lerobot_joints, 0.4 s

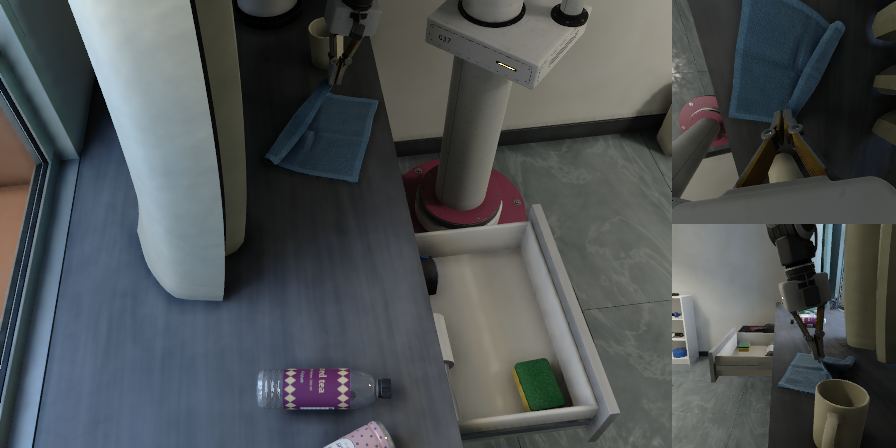R joints 9 18 115 -13 32 -51, 511 -107 238, 24 -15 -96, 76 -59 28, 2. Camera 1349 604 1179, -45 -39 -80, -62 78 -3
{"j1.pos": 8.7, "j2.pos": 18.4, "j3.pos": 115.4, "j4.pos": -12.6, "j5.pos": 31.9, "j6.pos": -51.2, "grip.pos": 1}

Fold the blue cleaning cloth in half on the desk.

{"j1.pos": 0.7, "j2.pos": 16.7, "j3.pos": 130.7, "j4.pos": -33.4, "j5.pos": 18.3, "j6.pos": -31.5, "grip.pos": 0}
